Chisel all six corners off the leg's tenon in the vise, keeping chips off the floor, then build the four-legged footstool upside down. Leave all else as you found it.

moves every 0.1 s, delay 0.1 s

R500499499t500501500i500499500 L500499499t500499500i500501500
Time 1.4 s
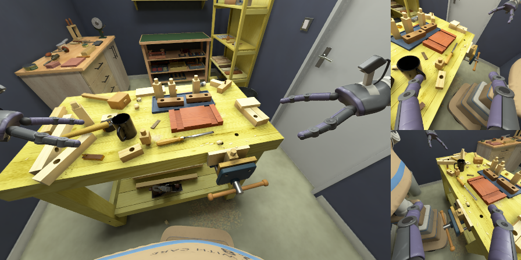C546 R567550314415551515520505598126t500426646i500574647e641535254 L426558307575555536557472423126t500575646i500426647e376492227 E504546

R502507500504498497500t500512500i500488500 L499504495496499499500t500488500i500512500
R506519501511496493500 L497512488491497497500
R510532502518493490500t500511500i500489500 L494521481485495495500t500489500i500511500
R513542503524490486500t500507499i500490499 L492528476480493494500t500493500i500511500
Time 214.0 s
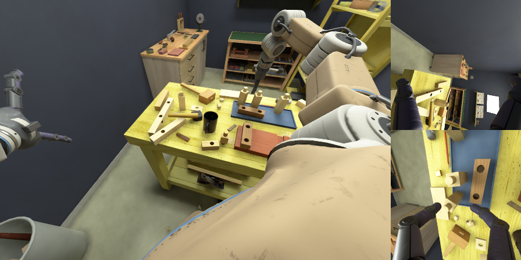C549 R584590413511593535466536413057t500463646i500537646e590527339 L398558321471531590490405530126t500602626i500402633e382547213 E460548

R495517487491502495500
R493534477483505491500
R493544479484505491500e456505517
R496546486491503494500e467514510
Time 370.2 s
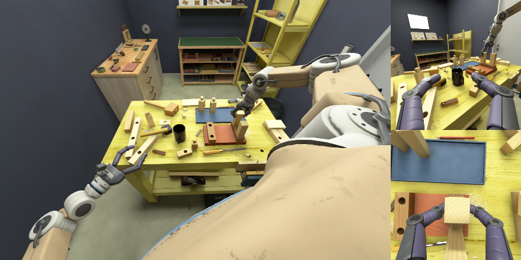C549 R569632399498594533600501504031t500478645i500525645e597538336 L442615324553500585585500447061t500539646i500462646e428596221 E460548

R501512498
R501514498
R501514497
R502515497
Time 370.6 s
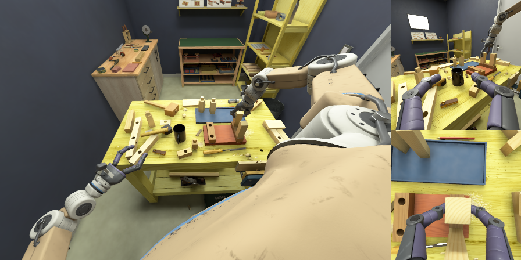C548 R569632401498594534600501504031t500479644i500527645e596538338 L442615325553500585585500447061t500539646i500462646e428595223 E460548

hold
hold
R502506497t500517494i500469490
R502498497t500506498i500488498
R502498498t500499500i500501500
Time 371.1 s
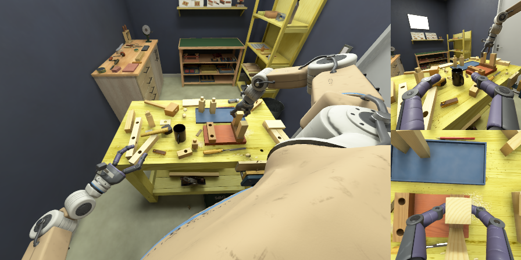C548 R569632400498594534600501504031t500479644i500527645e596538337 L442615325553500585585500447061t500539646i500462646e428595222 E460548

Rt500498500i500503500
Rt500496500i500505500
R500498497t500490501i500508501
Rt500487501
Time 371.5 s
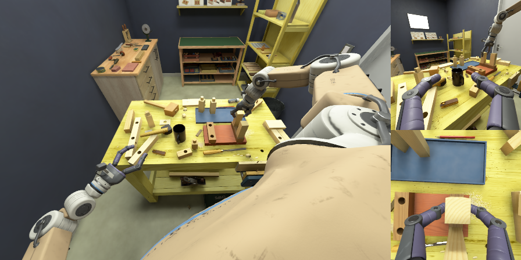C549 R569632399498594533600501504037t500476644i500529645e596538335 L442615324553501585585500447061t500539646i500462646e428595220 E460548

R500497497t500491501i500503501
R500497492t500496501
R500497485
R501498478
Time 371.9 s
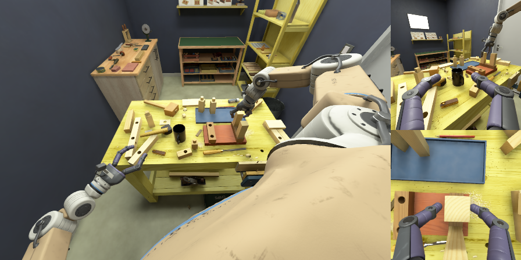C549 R569632398498594533600501504054t500464645i500535646e597538334 L442615324553500585585500447061t500539646i500462646e428596220 E460548

R501498474
R501497472
R501497471
R501498472
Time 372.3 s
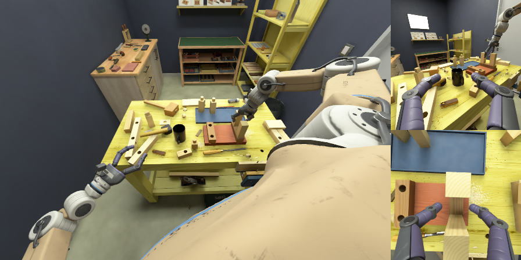C549 R570631388498594533600501504054t500464646i500535646e604538329 L442615324553500585585500447061t500539646i500462646e428596220 E460548

R500498473
R500498477
R501498483
R501498491
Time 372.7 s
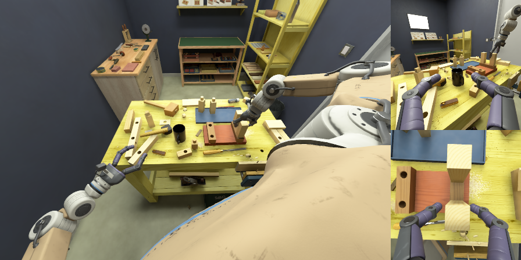C549 R570631377498594533600501504054t500464646i500534646e609538324 L441615324553500585585500447061t500539646i500462646e428595221 E460548

hold
R499499498
hold
hold
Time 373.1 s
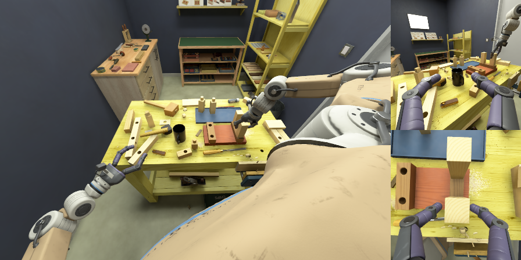C549 R570631376498594533600501504054t500464646i500534646e610538323 L441615324553500585585500447061t500539646i500462646e428595221 E460548

hold
hold
R500499499
hold
R500499498
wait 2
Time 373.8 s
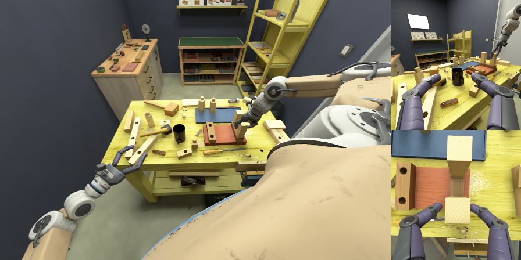C549 R570631375498594533600501504054t500464646i500534646e610538323 L441615324553500585585500447061t500539646i500462646e428595221 E460548

Rt500505500i500496500
hold
Rt500505500i500496500
Rt500505500i500496500
Rt500505500i500496500
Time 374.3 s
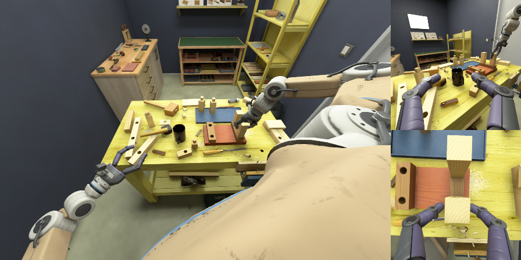C549 R570631375498594533600501504046t500469646i500531646e610538323 L441615324553500585585500447061t500539646i500462646e428595221 E460548

Rt500505500i500496500
Rt500505500i500496500
Rt500505500i500500501
Rt500505500i500501500
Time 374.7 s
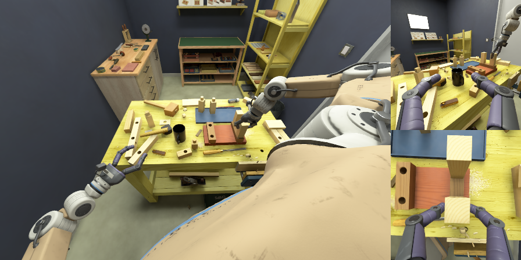C549 R570631375498594533600501504037t500475646i500528646e610538323 L441615324553500585585500447061t500539646i500462646e428595221 E460548

Rt500505498i500492498
Rt500514495i500475492
Rt500522490i500462484
Rt500525489i500461482
Rt500526488i500461482
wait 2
R500496498
hold
